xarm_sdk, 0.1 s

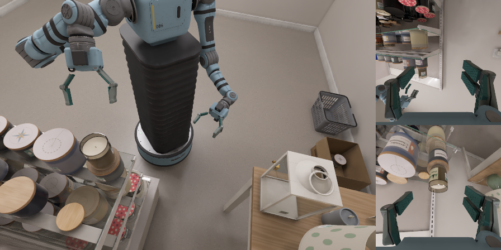R 376 -407 1195, 62 -27 -73, 40 92 0, 108. L 463 -13 892, 35 -93 -7, 94 35 0, 102. Camera 828 -395 1636, -46 35 -82, 53 85 7
right.set_servo_cartesian([375.9, -407.0, 1195.4, 179.9, 42.8, 156.2])
right.set_gripper_position(766)
left.set_servo_cartesian([463.2, -12.9, 892.0, 179.7, 85.7, 110.3])
left.set_gripper_position(723)

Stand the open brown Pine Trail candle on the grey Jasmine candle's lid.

finish()
